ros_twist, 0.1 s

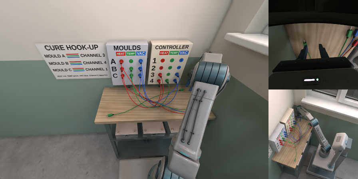R 561 -296 60, -3 20 -98, -100 -8 2, 40. Base. Camera 8 145 539, 76 -4 -65, -6 -100 0

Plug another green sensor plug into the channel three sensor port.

twist: {linear: {x: 0.006, y: -0.001, z: -0.003}, angular: {x: 0.00, y: 0.00, z: 0.00}}
gripper: {position: 0.040}
cmd_vel: {linear: {x: 0.000, y: 0.000}, angular: {z: 0.00}}
